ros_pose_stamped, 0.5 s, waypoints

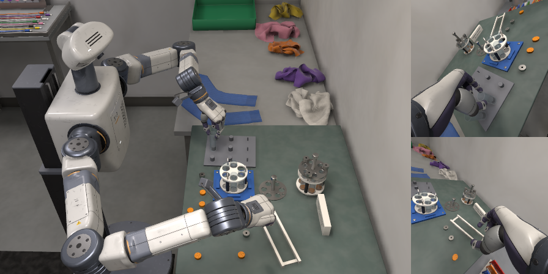R 559 -376 183, 0 30 -95, 82 55 18, 21, tips 15 22 125, 15 71 126, 7 44 74, -10 40 66, -22 39 59. L 436 89 85, 0 0 -100, -87 50 0, 10, tips 15 -28 124, 16 -62 125, 6 -44 68, -10 -40 61, -21 -41 54. Camera 495 -1082 1069, -6 76 -65, 100 4 -4
right_pose: {position: {x: 0.5586, y: -0.3757, z: 0.1828}, orientation: {x: -0.456, y: -0.876, z: -0.137, w: 0.069}}
right_gripper: {position: 0.0205}
right_thumb: {thumb_x: 0.0152, thumb_y: 0.0218, thumb_z: 0.1247}
right_index: {index_x: 0.0155, index_y: 0.0711, index_z: 0.1257}
right_middle: {middle_x: 0.0066, middle_y: 0.0436, middle_z: 0.0738}
right_ring: {ring_x: -0.0101, ring_y: 0.0404, ring_z: 0.0661}
right_little: {little_x: -0.0215, little_y: 0.0395, little_z: 0.0594}
left_pose: {position: {x: 0.4357, y: 0.0886, z: 0.0855}, orientation: {x: 0.499, y: -0.866, z: -0.001, w: 0.001}}
left_gripper: {position: 0.0101}
left_thumb: {thumb_x: 0.0145, thumb_y: -0.0277, thumb_z: 0.1240}
left_index: {index_x: 0.0162, index_y: -0.0620, index_z: 0.1252}
left_middle: {middle_x: 0.0063, middle_y: -0.0437, middle_z: 0.0684}
left_ring: {ring_x: -0.0099, ring_y: -0.0403, ring_z: 0.0605}
left_little: {little_x: -0.0209, little_y: -0.0407, little_z: 0.0544}

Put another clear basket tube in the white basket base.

right_gripper: {position: 0.0204}
right_thumb: {thumb_x: 0.0152, thumb_y: 0.0218, thumb_z: 0.1242}
right_index: {index_x: 0.0154, index_y: 0.0712, index_z: 0.1257}
right_middle: {middle_x: 0.0065, middle_y: 0.0437, middle_z: 0.0737}
right_ring: {ring_x: -0.0105, ring_y: 0.0404, ring_z: 0.0657}
right_little: {little_x: -0.0205, little_y: 0.0389, little_z: 0.0589}
left_pose: {position: {x: 0.4356, y: 0.0888, z: 0.1111}, orientation: {x: 0.503, y: -0.864, z: 0.000, w: -0.003}}
left_gripper: {position: 0.0000}
left_thumb: {thumb_x: 0.0167, thumb_y: -0.0414, thumb_z: 0.1202}
left_index: {index_x: 0.0171, index_y: -0.0492, index_z: 0.1213}
left_middle: {middle_x: 0.0063, middle_y: -0.0437, middle_z: 0.0635}
left_ring: {ring_x: -0.0099, ring_y: -0.0413, ring_z: 0.0575}
left_little: {little_x: -0.0213, little_y: -0.0416, little_z: 0.0511}
